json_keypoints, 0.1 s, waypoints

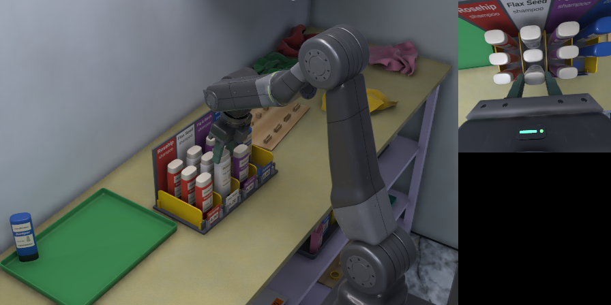R 552 -154 168, 25 -2 -97, -6 -100 0, 42. Base. Camera -276 1054 1212, 45 -68 -58, -83 -56 0
{"arm": {"points": [521.5, -152.4, 284.4, 553.8, -123.1, 168.4, 550.0, -185.2, 168.3]}, "base": [0.0, 0.0, 0.000]}

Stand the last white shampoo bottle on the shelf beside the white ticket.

{"arm": {"points": [521.8, -152.7, 270.4, 553.8, -125.2, 154.3, 549.8, -183.3, 154.1]}, "base": [0.1, 0.7, 0.000]}
